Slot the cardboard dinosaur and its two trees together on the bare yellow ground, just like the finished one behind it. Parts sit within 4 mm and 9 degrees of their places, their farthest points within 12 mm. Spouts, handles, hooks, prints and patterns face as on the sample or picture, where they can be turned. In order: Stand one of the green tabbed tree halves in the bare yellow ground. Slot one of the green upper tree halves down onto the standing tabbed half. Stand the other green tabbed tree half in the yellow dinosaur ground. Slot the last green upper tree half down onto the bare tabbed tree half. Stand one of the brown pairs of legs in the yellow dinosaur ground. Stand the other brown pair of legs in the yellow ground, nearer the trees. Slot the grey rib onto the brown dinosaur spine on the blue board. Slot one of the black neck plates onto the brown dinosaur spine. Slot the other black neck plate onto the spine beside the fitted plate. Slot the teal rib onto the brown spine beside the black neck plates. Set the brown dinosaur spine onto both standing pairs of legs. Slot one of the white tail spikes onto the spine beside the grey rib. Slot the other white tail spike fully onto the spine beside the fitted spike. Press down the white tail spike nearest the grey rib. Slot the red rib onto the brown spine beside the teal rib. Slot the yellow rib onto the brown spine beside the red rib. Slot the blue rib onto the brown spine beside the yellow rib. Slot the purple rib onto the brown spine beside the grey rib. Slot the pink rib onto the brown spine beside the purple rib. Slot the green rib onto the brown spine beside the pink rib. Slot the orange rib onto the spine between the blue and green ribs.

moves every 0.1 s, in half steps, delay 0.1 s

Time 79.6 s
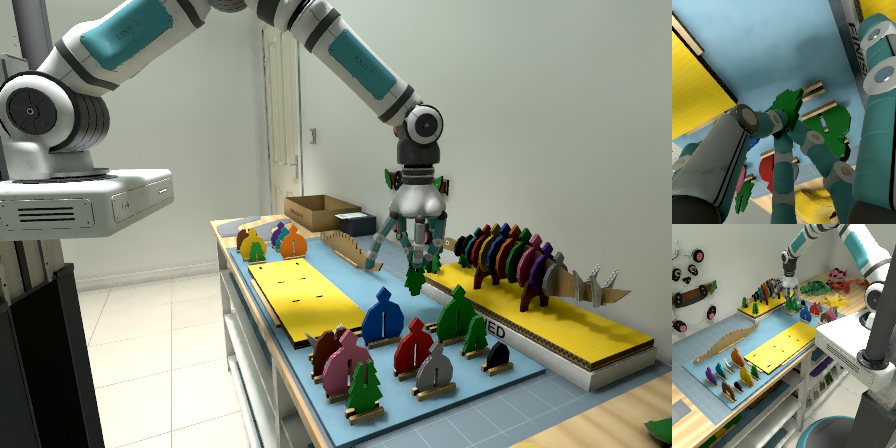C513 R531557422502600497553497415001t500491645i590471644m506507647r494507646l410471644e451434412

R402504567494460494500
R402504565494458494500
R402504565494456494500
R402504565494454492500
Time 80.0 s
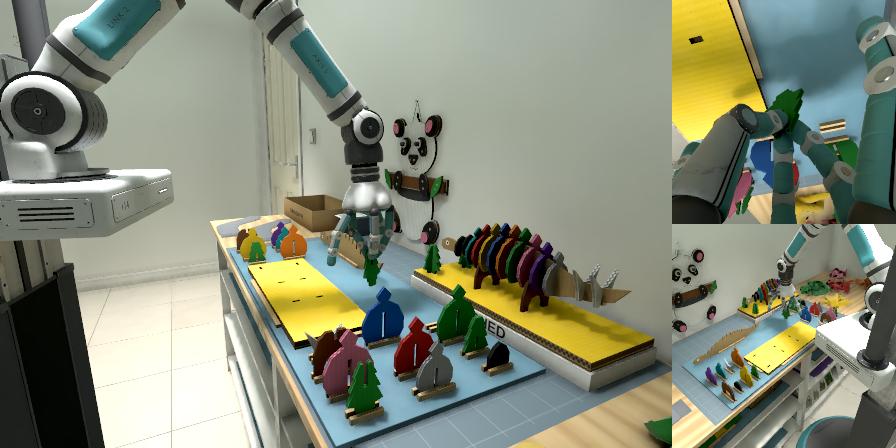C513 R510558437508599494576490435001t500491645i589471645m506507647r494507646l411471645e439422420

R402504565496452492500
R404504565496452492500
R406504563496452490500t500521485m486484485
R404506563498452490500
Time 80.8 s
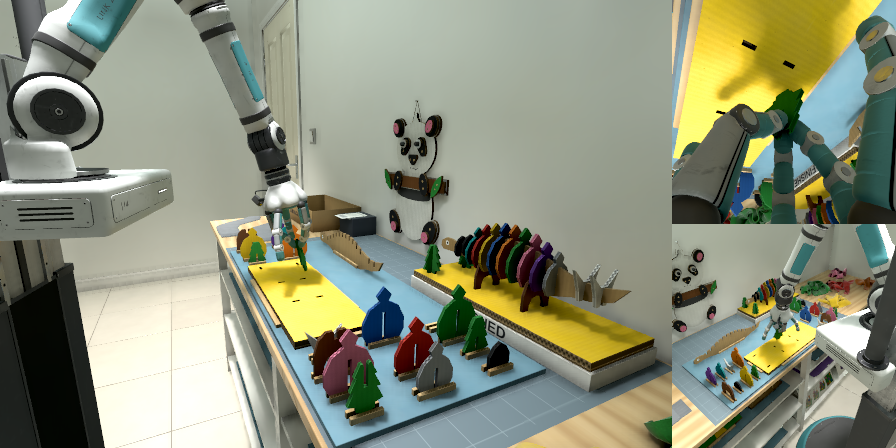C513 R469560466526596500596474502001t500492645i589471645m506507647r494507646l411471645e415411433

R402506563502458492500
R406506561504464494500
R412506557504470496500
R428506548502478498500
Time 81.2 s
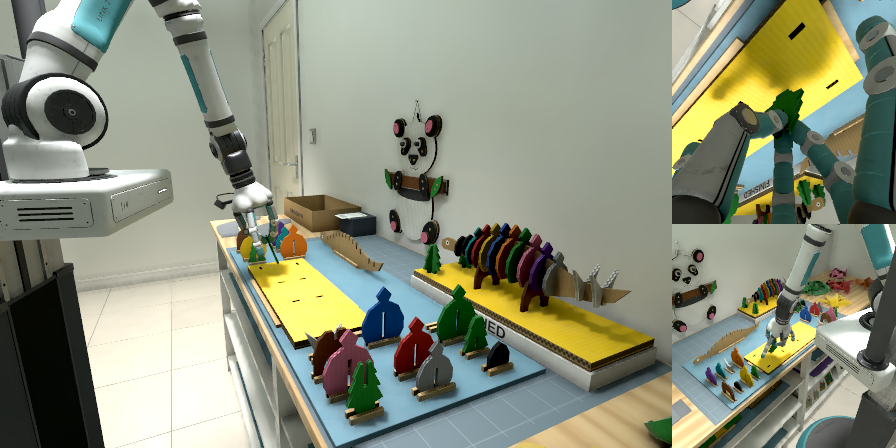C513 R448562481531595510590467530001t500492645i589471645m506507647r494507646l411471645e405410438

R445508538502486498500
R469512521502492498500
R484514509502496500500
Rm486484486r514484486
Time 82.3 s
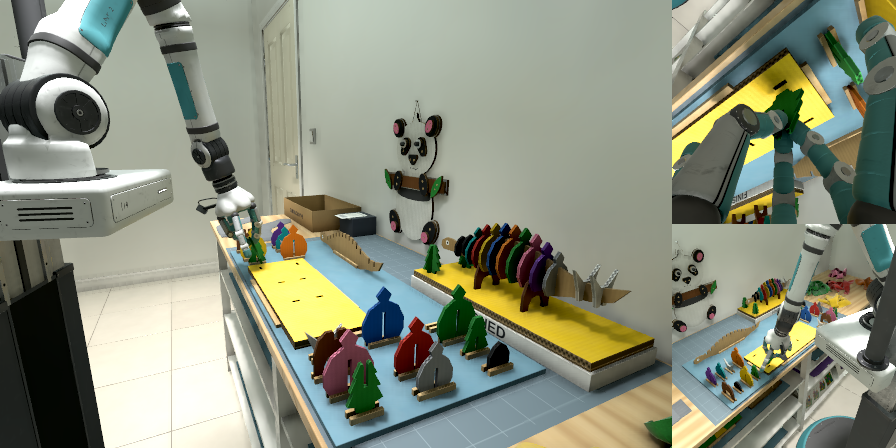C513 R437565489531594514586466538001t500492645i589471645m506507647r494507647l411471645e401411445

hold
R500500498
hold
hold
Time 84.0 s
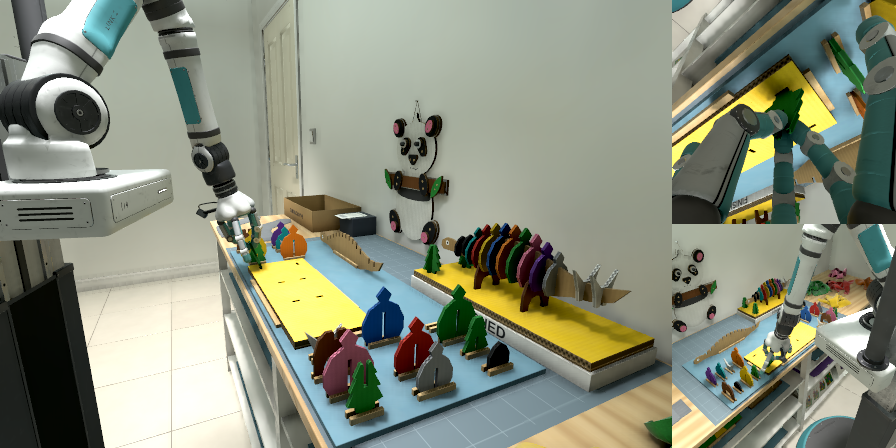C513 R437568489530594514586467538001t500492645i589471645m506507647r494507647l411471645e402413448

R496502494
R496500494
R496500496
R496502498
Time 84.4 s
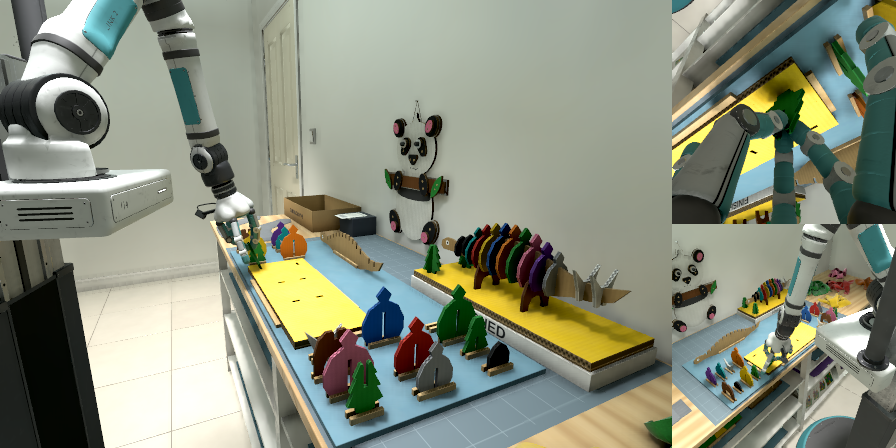C513 R436568488530594514586466538001t500492645i589471645m506507647r495507647l411471645e402413448

R498502496498500502500
R502500496496500506500
R506500500496500510500
R508500502496500510500
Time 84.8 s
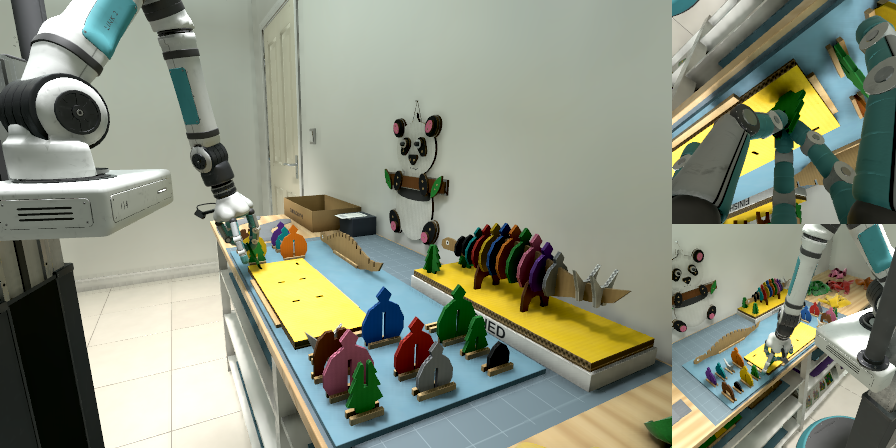C513 R436568488529595513587468539002t500492645i589471645m506507647r495507647l411471645e402413448

R508500500494500510500
R506500502494500510500
R508500502494500510500
R510500502494500512500
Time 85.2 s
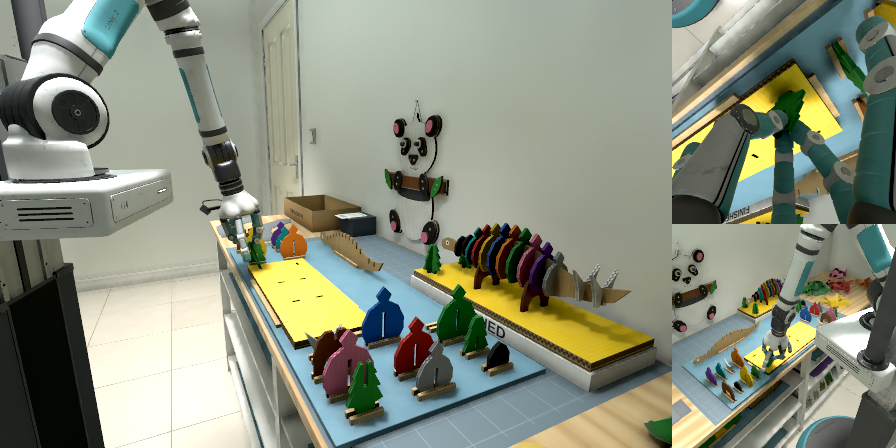C513 R437568488522597510589476540001t500492645i589471645m506507647r495507647l411471645e404414447

R510502502494500514500
R510502502494500514500m485484486r514484486
R510504502494500512500
R510504502494500514500
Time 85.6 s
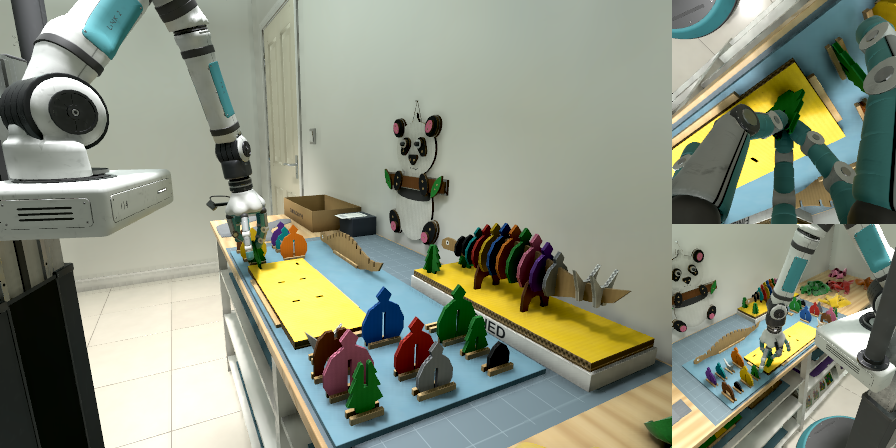C513 R439568489512599506590486540001t500492645i589471645m506507647r495507647l411471645e407414447

R510506502494500514500
R510508502494500514500
R508510502494500512500
R506512502496500508500
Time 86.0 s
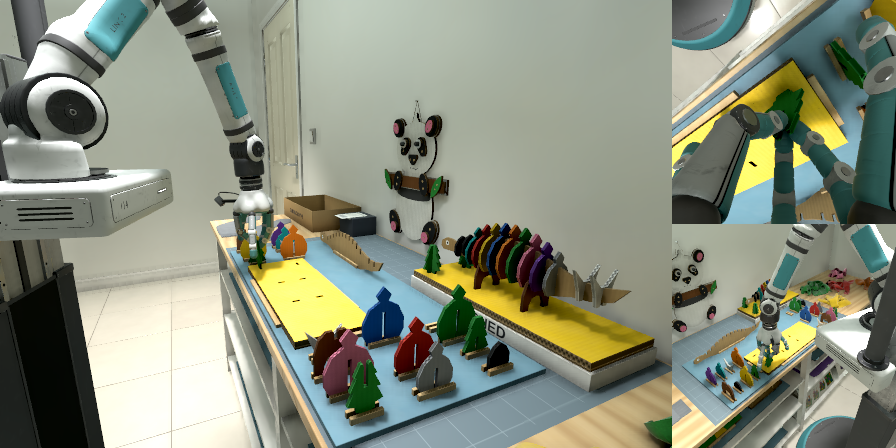C513 R441568490503600502591497541001t500492645i589471645m506507647r495507647l411471645e411416448

R500498498500500500500
R498498496500500500500
hold
hold
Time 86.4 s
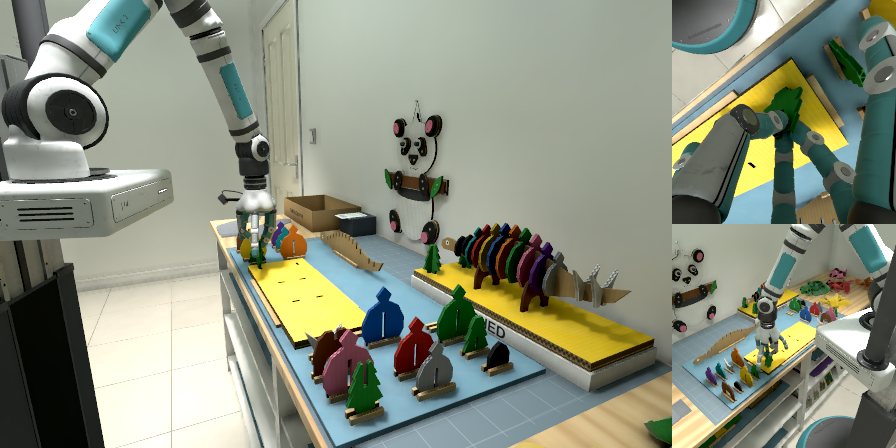C513 R442568491500600501591500541001t500492645i589471645m506508647r495508647l411471645e412417448

R498500496
Rm484484485r515484485
hold
R500498498
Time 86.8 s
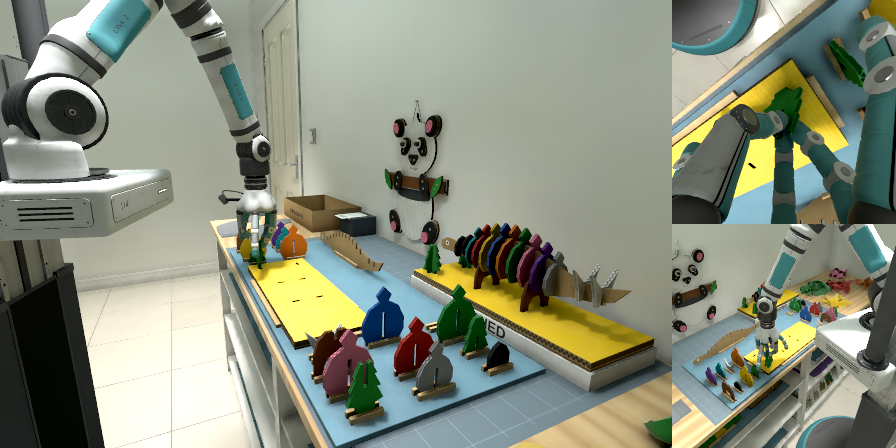C513 R442568491500600501591500541001t500492645i589471645m506508647r495508647l411471645e412417448

R500496498
R500494496
R500492496
R496492496502500494500
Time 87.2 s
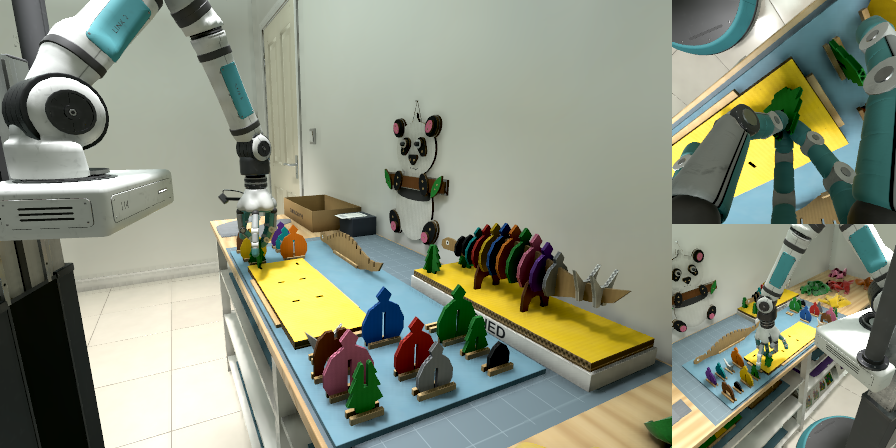C513 R442567491499600501591500541001t500492645i589471645m506508647r495508647l411471645e412417448

R490494494506500486500
R486494492507500480500
R486492490509500478500
R486492492509500480500
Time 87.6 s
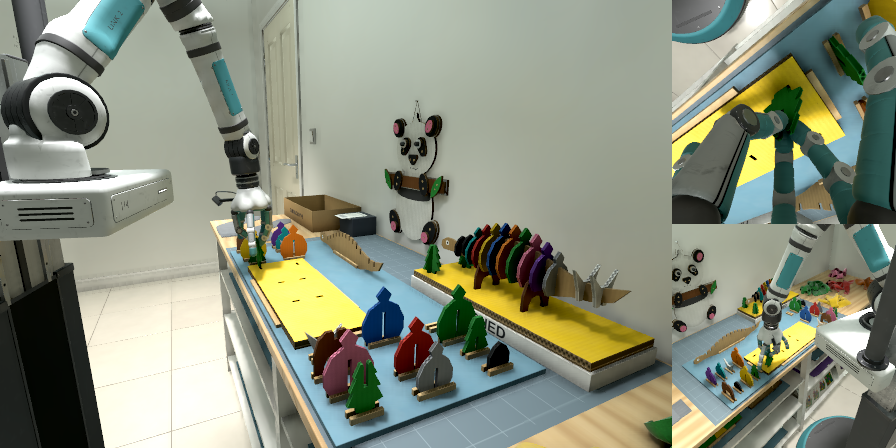C513 R440566490511599505591488541001t500492645i589471645m506508647r495508647l411471645e408414446

R488494494507500484500
R490496494506500488500
R492496494506500488500
R492496494506500488500
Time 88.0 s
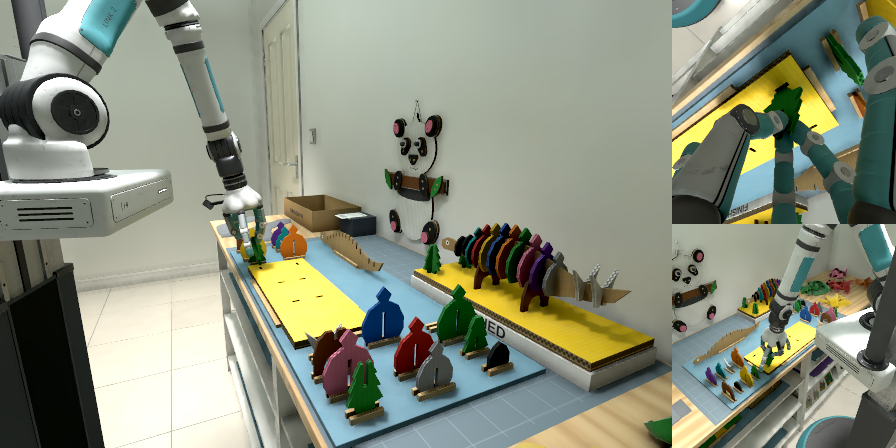C513 R438565489522597510588476540001t500492645i589471645m506508647r495508647l411471645e404412445

R492496498506500490500
hold
R500498498
hold
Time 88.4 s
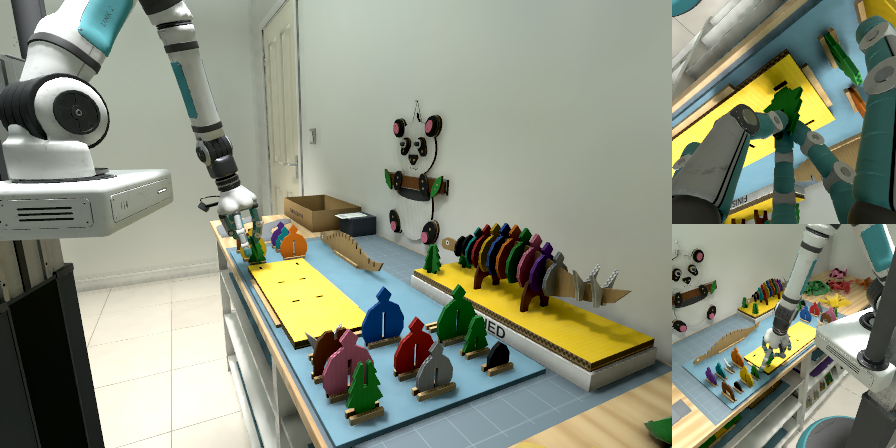C513 R437564489528595513587470539001t500492645i589471645m506508647r495508647l411471645e401411444

hold
R500502496502500496500
R498504496504500490500
R496506496506500488500
R498506498506502490500
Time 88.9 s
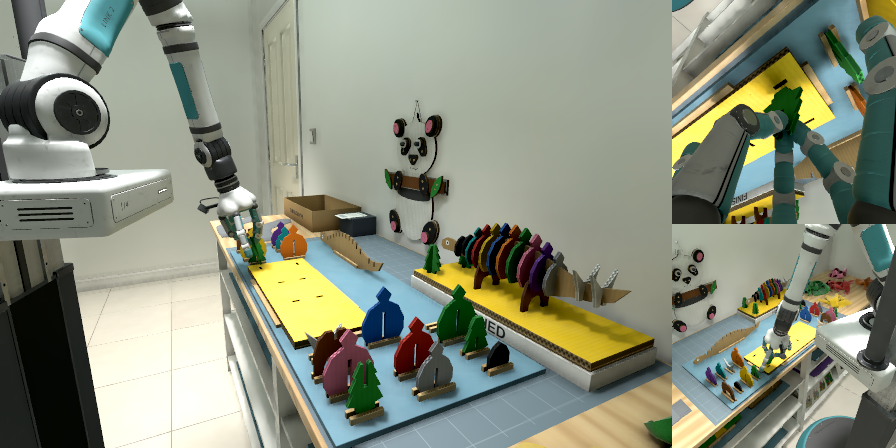C513 R437565489531594514586466539001t500492645i589471645m506508647r495508647l411471645e401412445

R498508500
R498510498502500498500
R498508496
R496506496
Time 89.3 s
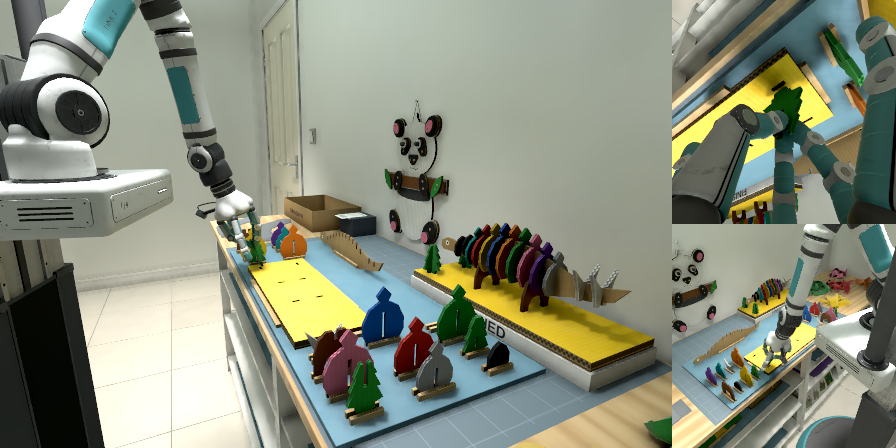C513 R437567489535592516584461537001t500492645i589471645m506508647r495508647l411471645e401413448

hold
hold
hold
R500500496
R498502496
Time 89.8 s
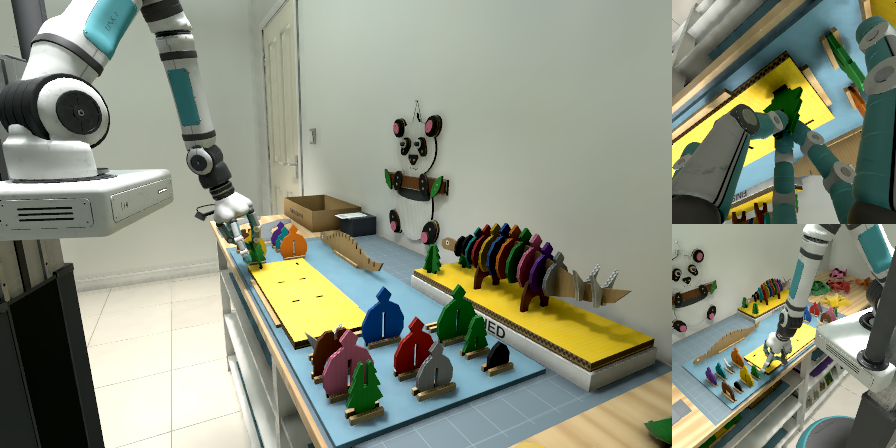C513 R437568489535592516584461537001t500492645i589471645m506508647r495508647l411471645e401414449

R498502496t500519486m483484484
R496502496
R496500496
R496500496
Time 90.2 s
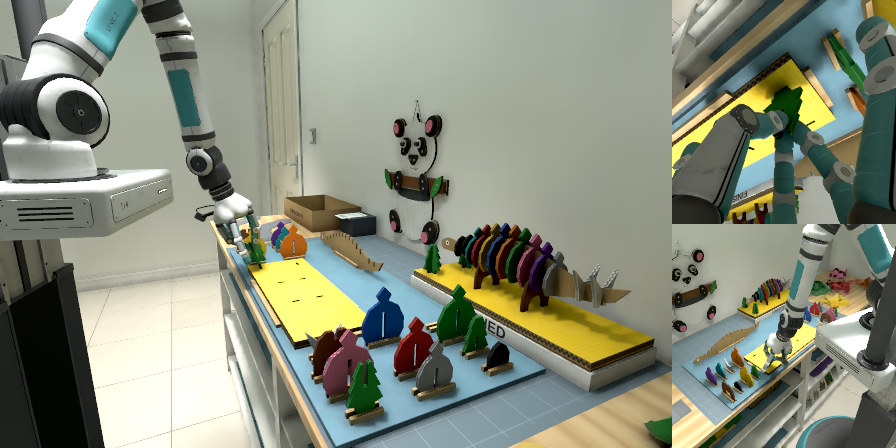C513 R436569488535592516584461537001t500492645i589471645m505508647r495508647l411471645e401414449

R496500496
R496500496
R500500496498500504500
R504498498494500508500
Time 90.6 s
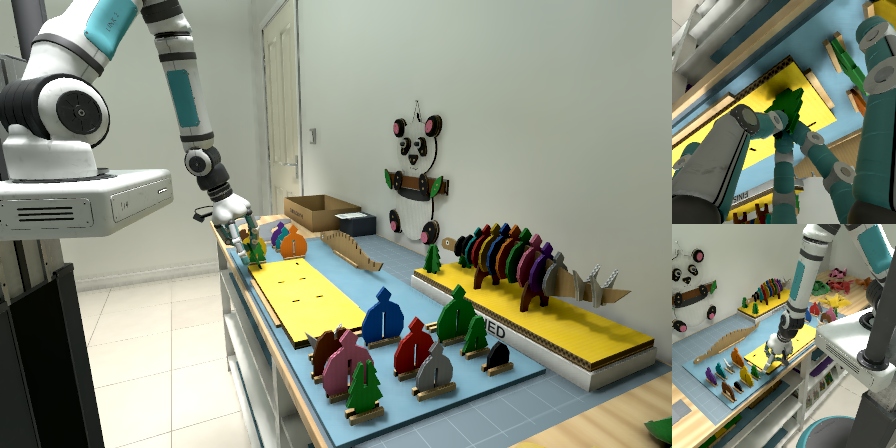C513 R436569488536592516584461537001t500492645i589471645m505508647r495508647l411471645e401414449

R508498500494500512500
R508498502494500512500
R508498502494500512500
R506498502494500512500
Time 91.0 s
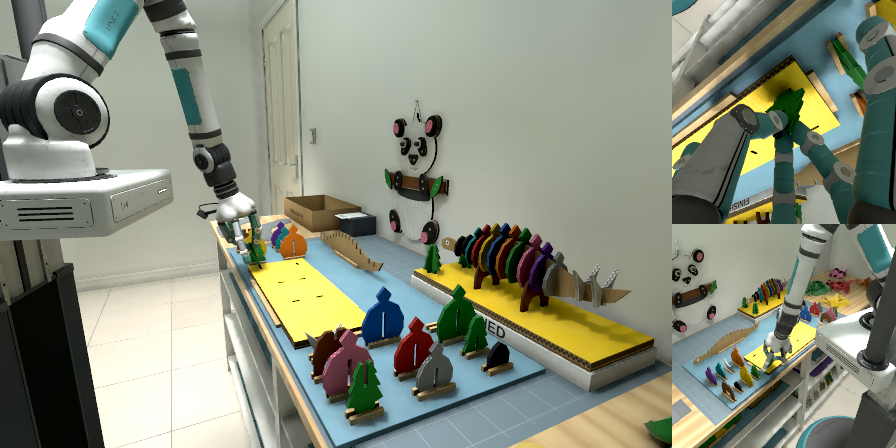C513 R437569488529595513587469538001t500492645i589471645m505508647r495508647l411471645e403414448

R506500502496500510500
R508500502496500510500
R508498500496500510500
R506500500494500510500
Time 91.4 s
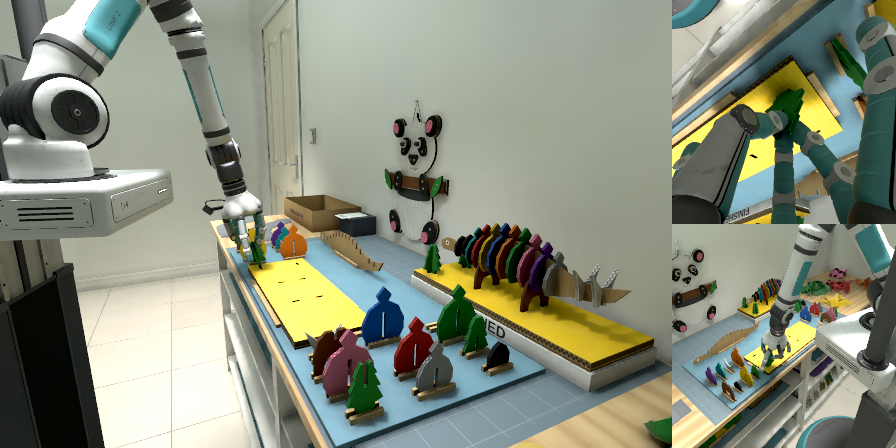C513 R439568489521597509589477539001t500492645i589471645m505508647r495508647l411471645e405414447

R508500502494500510500
R508500504494500512500t500519487r516484485
R510502504494500514500
R510504502494500512500
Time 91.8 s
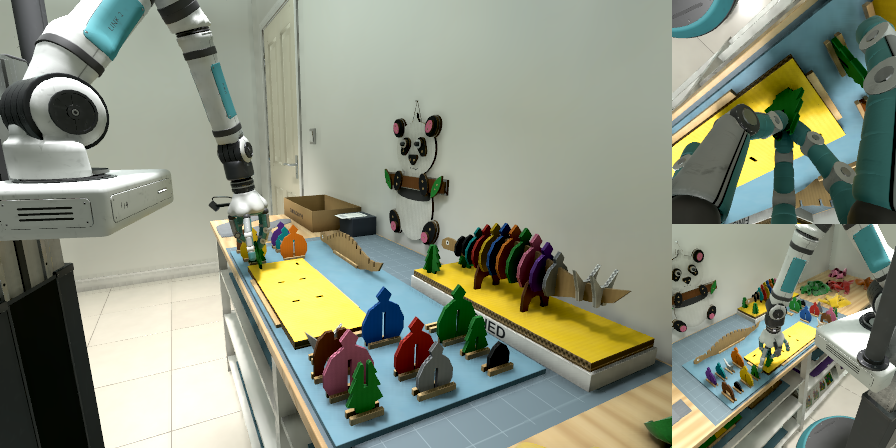C513 R440568490513599506591486540001t500492645i589471645m505508647r495508647l411471645e408415447

R508506502496500510500
R506506502496500508500
R502508498
R498508498
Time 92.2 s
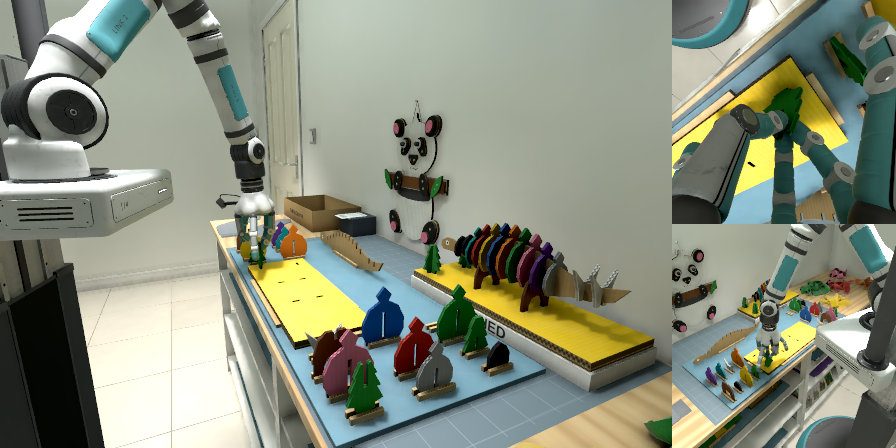C513 R442569491505600502591495540001t500492645i589471645m505508647r495508647l411471645e411417449

R498510496
hold
hold
hold
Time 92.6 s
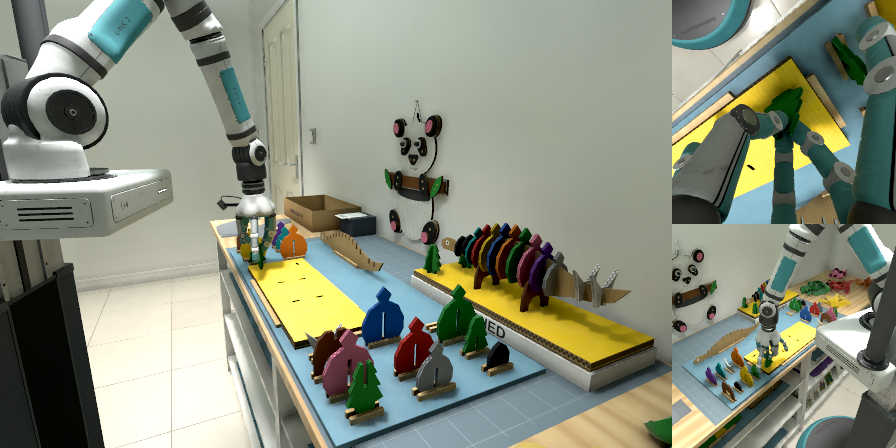C513 R442570491504600502591495540001t500492645i589471645m505508647r495508647l411471645e412418450

R498500496t500514491m487488489r513487489
R498498498t500505497m495496497r505496497
Rt500499500m500501500r500501500
hold
Rm500500499r500500499
Rt500500499m500500499r500500499
Rt500497499i502500499m501502499r499502499l498500499
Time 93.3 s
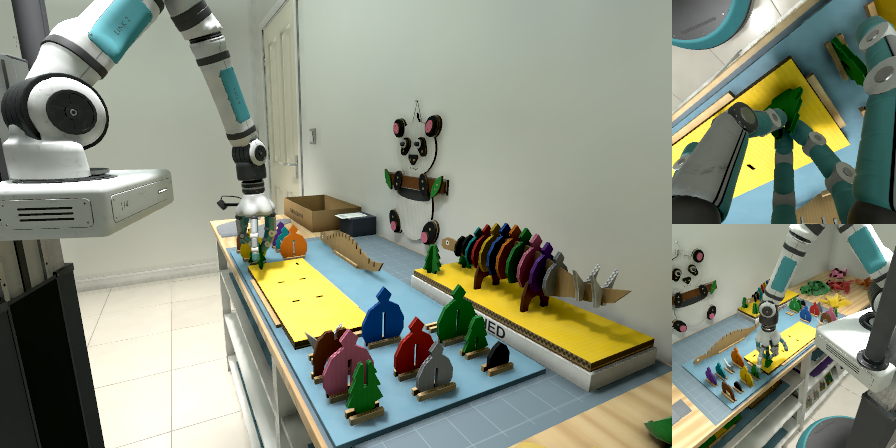C513 R442570491504600502591495540006t500490645i589471645m507510647r493509648l411471645e412418449

Rt500496500m502502500r498502500
Rt500496500m501502500r499502500
R498496496t500498501i509497495m501502500r499502500l491497495
R498488496i512496493l488496493
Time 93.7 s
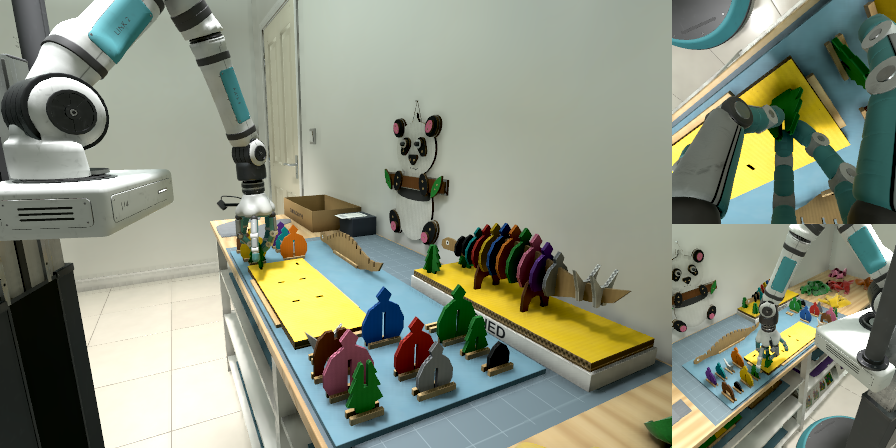C513 R442570491504600502591495540012t500486645i591471644m508511647r492511647l409471644e412418450

R500478498502498500500i516494490l484494490
R498466500502490500500t500499501
R496458504500480500500i508497494l492497494
R494466514498462500500i506498495l494498495
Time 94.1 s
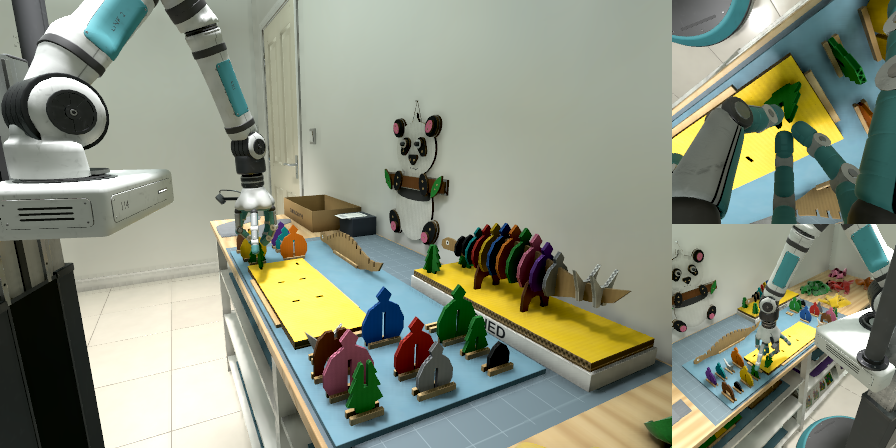C513 R442565491504600503589495545014t500485646i607465634m509512647r491512647l393465634e410415447

R491482524498444502500i505499496l495499496
R489494528498434502500
R489498526498430502500
R489500524500428502500
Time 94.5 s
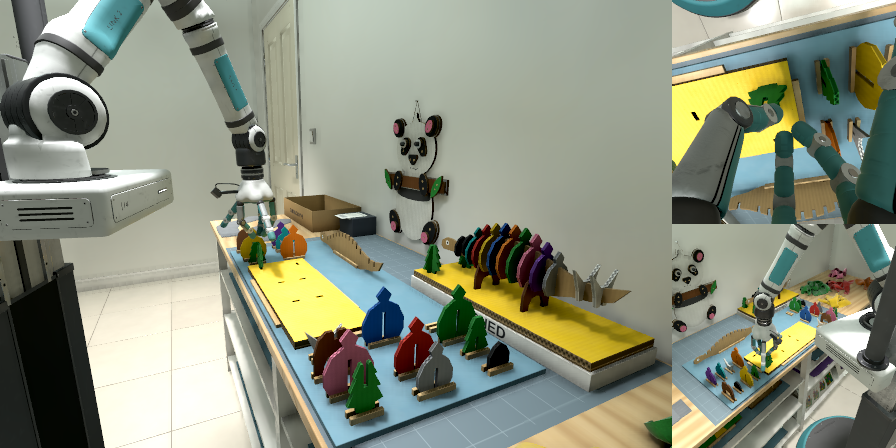C513 R440562496502600503562497578014t500485647i612464630m509513647r491512647l388464630e408414446

R489502524500426502500
R489504524498426500500
R489504526498428500500
R489504526498432500500
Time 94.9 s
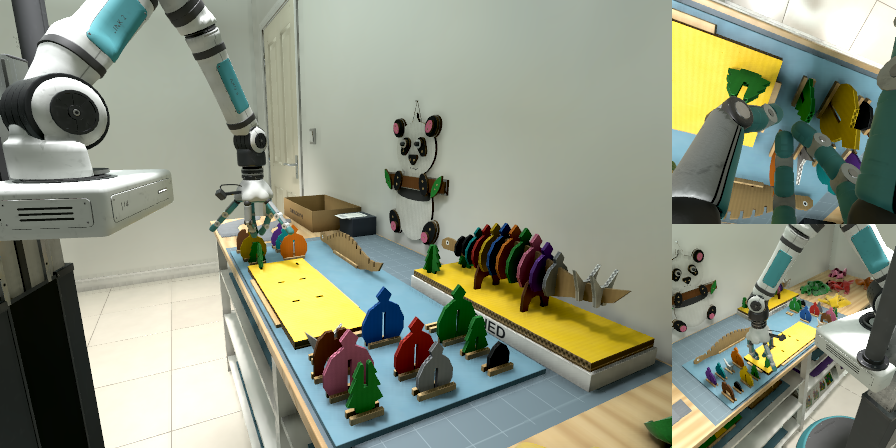C513 R438562502500600502511498599014t500485647i613464630m509513647r491512647l387464630e408416450

R489504524498436500500
R489506522500446500500
R491508518500460500500
R494510512500476498500
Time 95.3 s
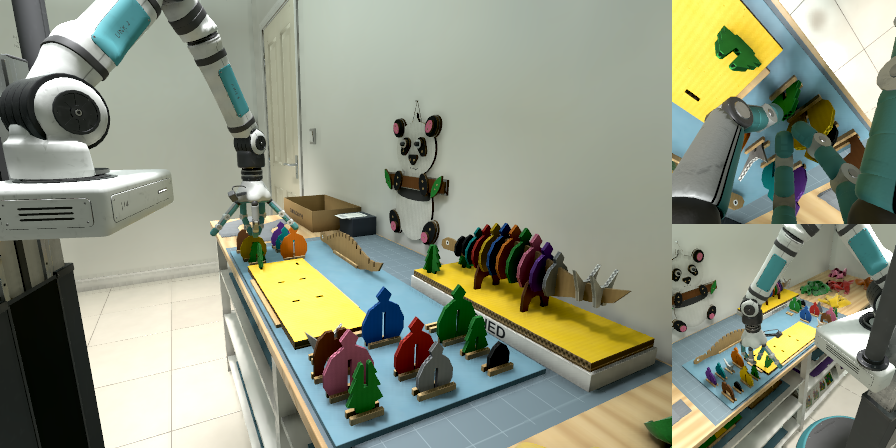C513 R435564508499600500467499594014t500485647i613464630m509513647r491512647l387464630e407419454

R496510506500488498500
R496508500
R498502498
hold
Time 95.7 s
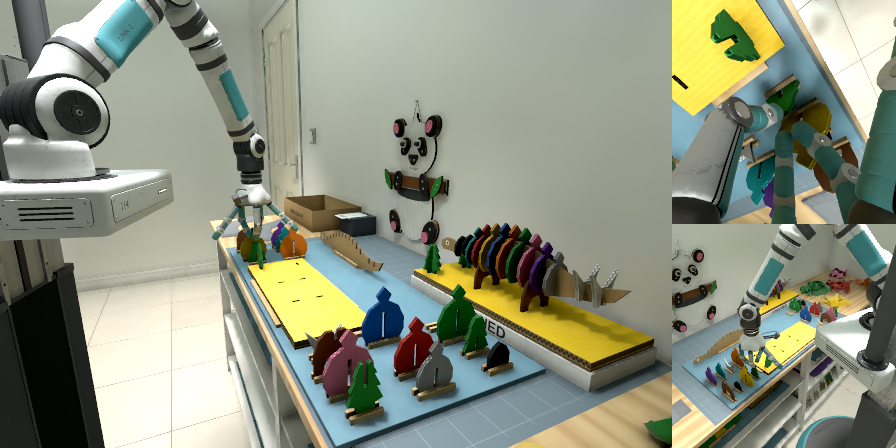C513 R435566510500600500459500591014t500485647i613464630m509513647r491512647l387464630e407421456

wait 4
R498496498
hold
R498498498
hold
hold
R502504498
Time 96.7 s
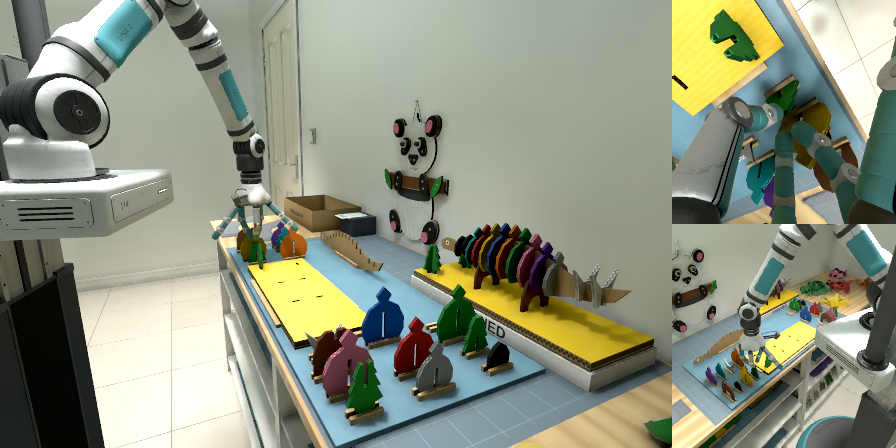C513 R435566510500600500459500591014t500485647i613464630m509513647r491512647l387464630e407421456

R502512498
R502518498
R500520498502500500500
R500520498
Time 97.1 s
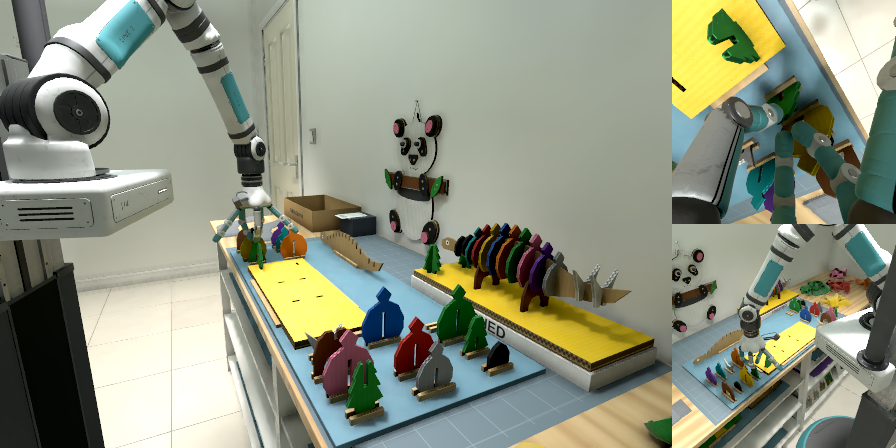C513 R435569510500600500459500591014t500485647i613464630m509513647r491512647l387464630e408422458

R500516498t500502500m499498500r501498500
R500512498t500505500m497495500r503495500
R498506498t500505500
Rt500505500m496495500r504495500
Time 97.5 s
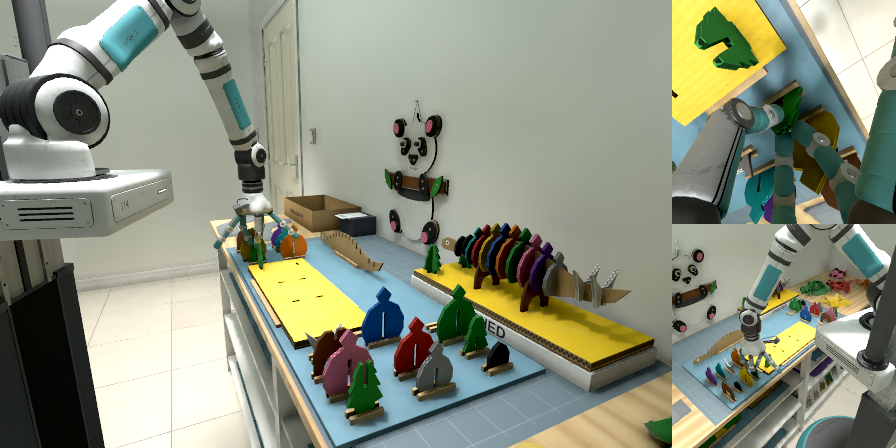C513 R435573510500600500459500591011t500487647i613464630m508511647r492511647l387464630e410424460

Rt500502500m495494501r505494501
Rt500505497m496496497r504495497
R500500498t500514491i497501502m492489490r509489490l503501502
Rt500522484i494502505m487484483r513484483l506502505
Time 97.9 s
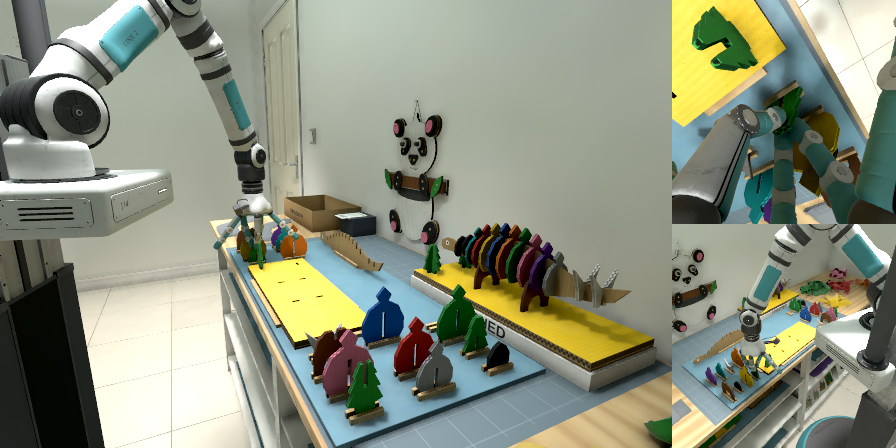C513 R435573510500600501459499591004t500489648i613464630m506508650r494508650l387464630e410425460

Rt500522484i494502505m487483484r513483484l506502505
R498496498t500522485i494502505m487483485r513482485l506502505
R498486498i494502505l506502505
R500474498i494502504l506502504
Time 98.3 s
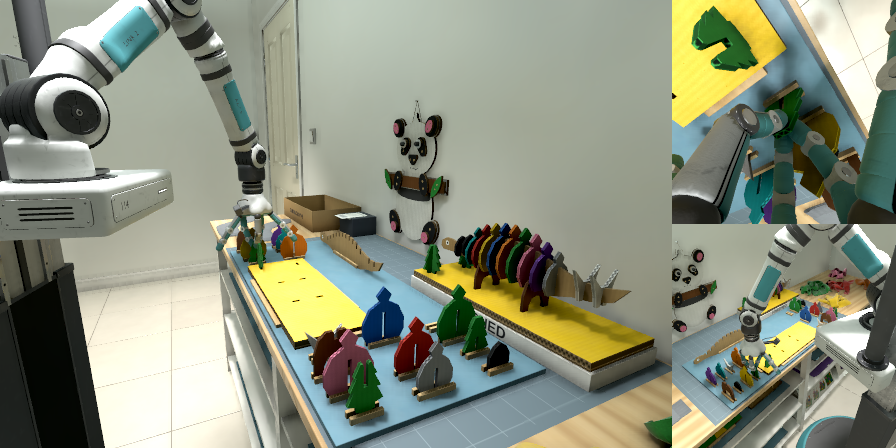C513 R435573510500600501459499591002t500491645i606466635m506507647r494507647l394466635e410425460

R500452496i494502504l506502504
R502434490i493502504l507502504
R507420472i493502504l507502504
R514416452498500500500i493502504l507502504
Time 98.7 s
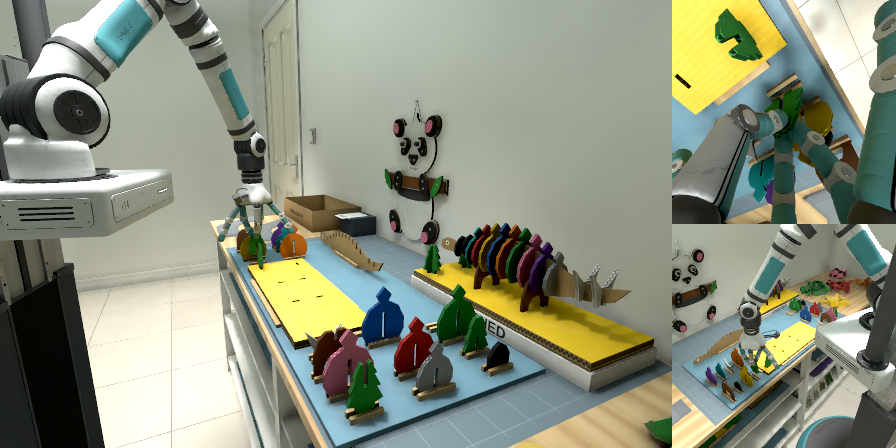C513 R436564509500600501459499591002t500492646i599468640m506508647r494508647l401468640e407419454

R520426435t500521485i493502504l507502504
R522446431
R518474441
R513496458
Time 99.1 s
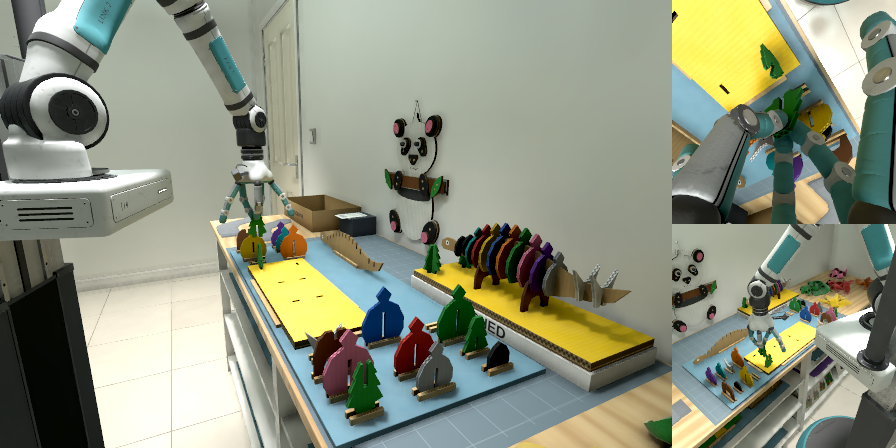C513 R440548497500600500459500591002t500492646i591471644m506508647r494508647l409471644e403409439

R507512476
R502518490
R500512498
hold
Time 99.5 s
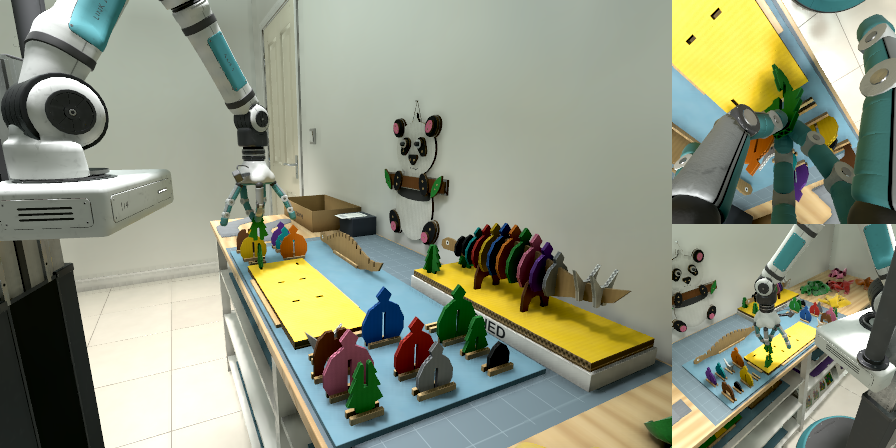C513 R442550491500600500459500591002t500492646i590471645m506508647r494508647l410471645e404409437

hold
R498498496t500522484i499500500m487483486r513483486l501500500
R498500494
R496502494504502498500
R496504496
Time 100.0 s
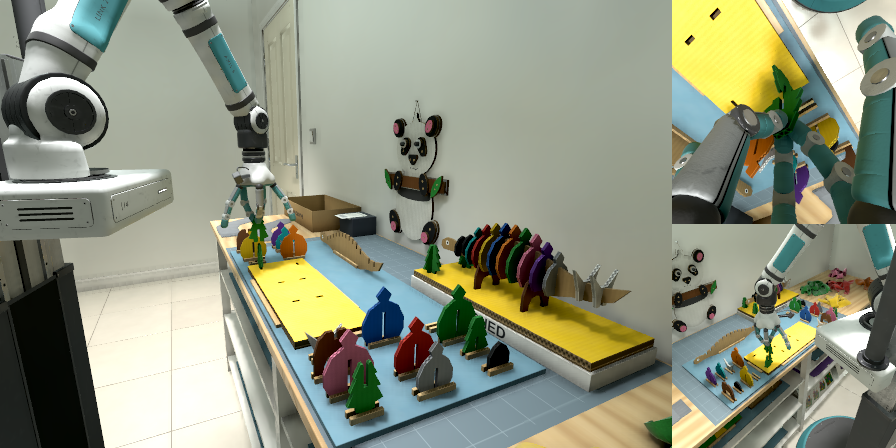C513 R442551491500600500459500591002t500492646i589471645m506508647r494508647l411471645e404409438

R498504498
R500502498
R500502498
R498504498
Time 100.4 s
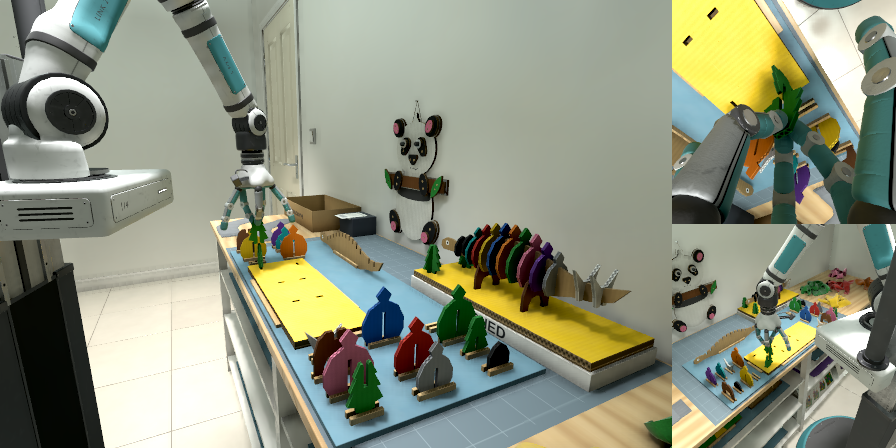C513 R441552490501600501460499592002t500492645i589471645m506508647r494508647l411471645e404409438

R498508498
R500510498
R500510498
R498512496
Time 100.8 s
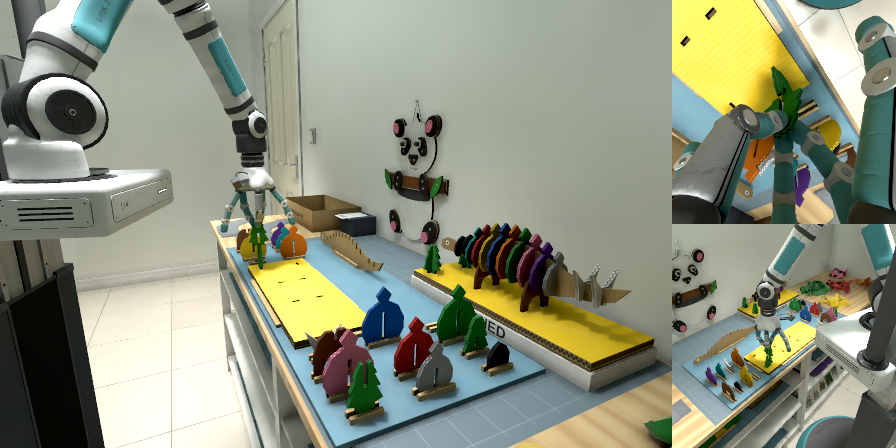C513 R441553491501600501460499592002t500492645i589471645m506508647r494508647l411471645e405410439

R498512496
R500512498
R500514498
R498514496
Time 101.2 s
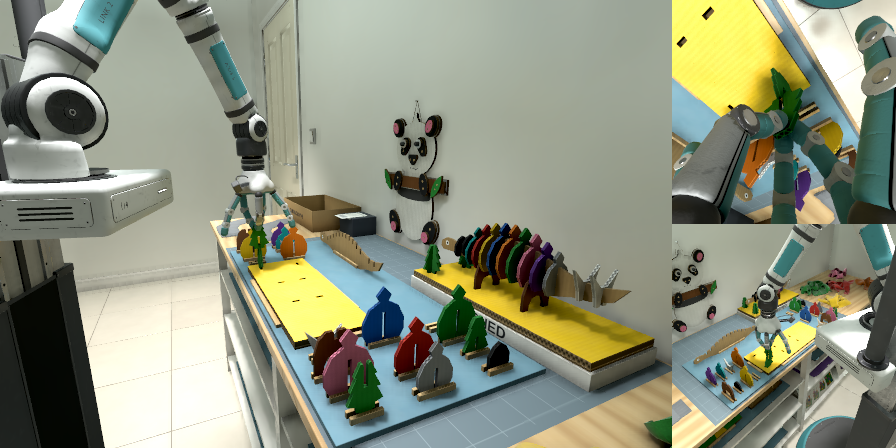C513 R441555491501600502460499592002t500492645i589471645m506508647r494508647l411471645e406411440

R498512496
R498512496
R500512498
R500512498
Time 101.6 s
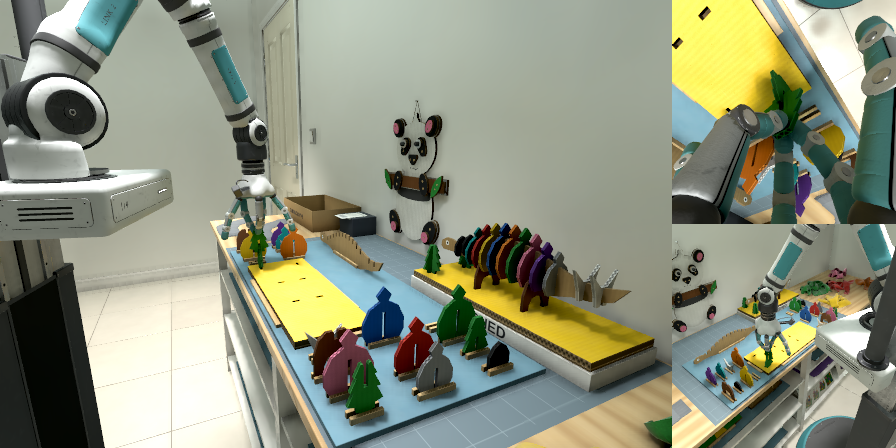C513 R441558490501600502460499592002t500492645i589471645m506508647r494508647l411471645e407412442

R498514496
R498514496
R498512498t500522484r512483487
R500512498
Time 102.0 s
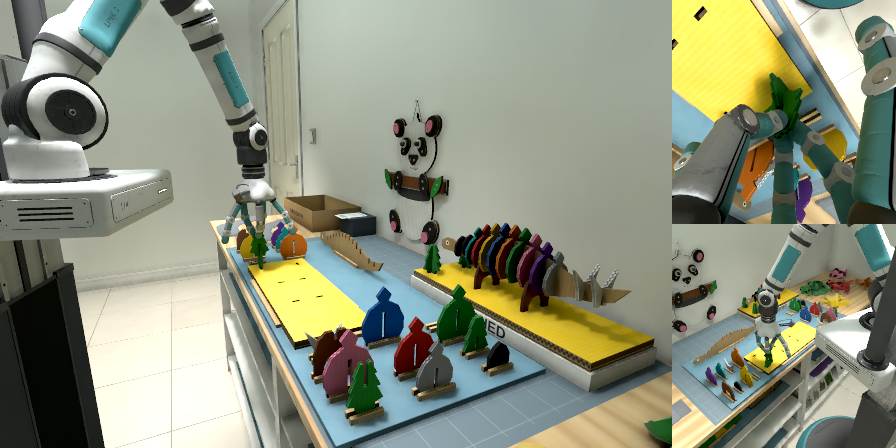C513 R441561490501600502460499592002t500492645i589471645m506508647r494508647l411471645e408413443

R500512496
R500512496
R500512498
R500508498498500500500
